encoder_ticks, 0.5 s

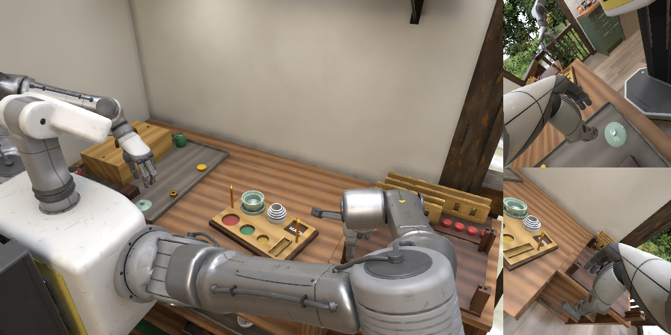R joints 42 121 -56 122 -82 31 -162, 446 -442 176, 0 0 -100, 100 9 0, 70, tips 12 8 134, 25 94 136, 6 94 135, -11 94 131. L joints 91 88 -94 129 132 -46 -61, 458 246 124, 1 -4 -100, 16 99 -4, 46, tips 13 -19 134, 25 -82 136, 7 -82 135, -11 -43 71. Torso joints 644. Base. Camera -247 -572 866, 71 41 -57, 49 -87 -2
2526,3429,1406,3438,1113,2405,200,70,12,8,134,25,94,136,6,94,135,-11,94,131,3079,3046,975,3517,3548,1520,1355,46,13,-19,134,25,-82,136,7,-82,135,-11,-43,71,644,0,0,2048

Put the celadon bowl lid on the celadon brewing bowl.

2527,3431,1406,3438,1115,2405,199,70,11,7,134,25,94,136,6,93,135,-11,94,131,3010,3012,946,3481,3528,1524,1250,47,14,-19,134,25,-83,136,7,-81,135,-11,-43,71,643,0,0,2048
